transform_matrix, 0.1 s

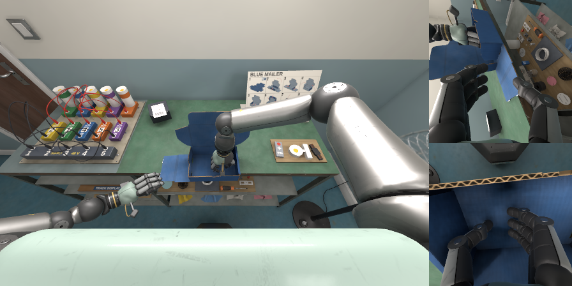R 452 -37 20, 4 0 -100, 0 100 0, 26, tips 0 -23 144, 23 20 146, 0 21 146, -23 21 147. L 349 254 61, 53 -77 -37, -15 34 -93, 45, tips 0 32 145, 23 -30 146, 0 -31 146, -23 -31 146. Base. Head 0 54. Camera 126 2 682, 58 0 -81, 0 -100 0
right matrix: -0.999 -0.005 0.035 0.452 -0.005 1.000 0.002 -0.037 -0.035 0.001 -0.999 0.020; gripper: 0.026; thumb: 0.000 -0.023 0.144; index: 0.023 0.020 0.146; middle: 0.000 0.021 0.146; ring: -0.023 0.021 0.147
left matrix: -0.838 -0.147 0.526 0.349 -0.542 0.341 -0.768 0.254 -0.066 -0.929 -0.365 0.061; gripper: 0.045; thumb: 0.000 0.032 0.145; index: 0.023 -0.030 0.146; middle: 0.000 -0.031 0.146; ring: -0.023 -0.031 0.146
base: 0.000 0.000 0.000
head: -0.001 0.949

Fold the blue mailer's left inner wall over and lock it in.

right matrix: -0.999 -0.005 0.037 0.452 -0.004 1.000 0.001 -0.038 -0.037 0.001 -0.999 0.011; index: 0.023 0.021 0.146
left matrix: -0.837 -0.147 0.526 0.349 -0.542 0.342 -0.768 0.253 -0.067 -0.928 -0.366 0.061; gripper: 0.046; thumb: 0.000 0.033 0.145; index: 0.023 -0.031 0.146; ring: -0.023 -0.032 0.147
